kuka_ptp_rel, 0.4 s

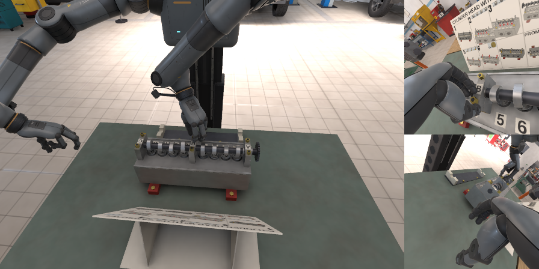R joints 40 72 -67 48 -51 87 43, 475 -461 184, 1 0 -100, -34 94 0, 72, tips 17 2 124, 28 91 125, 6 91 125, -13 40 67. L joints 106 14 -116 102 -104 77 -26, 391 -3 194, 0 1 -100, -74 -67 -1, 23, tips 16 -29 123, 25 -66 125, 6 -70 125, -13 -40 66. Torso joints 836. Base. Camera 912 87 704, -72 -8 -69, -9 100 -2

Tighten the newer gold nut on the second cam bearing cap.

R: PTP_REL {A1 0.30, A2 -0.47, A3 -0.15, A4 -0.67, A5 -0.12, A6 0.22, A7 -0.03}
R: GRIP(71.8)
L: PTP_REL {A1 -0.99, A2 5.78, A3 0.93, A4 -1.21, A5 8.84, A6 4.80, A7 6.52}
L: GRIP(60.0)
L: SET_thumb({thumb_x 0.2, thumb_y 21.1, thumb_z -0.1})
L: SET_index({index_x 2.7, index_y -20.0, index_z -0.2})
L: SET_middle({middle_x 0.0, middle_y -17.7, middle_z -0.5})
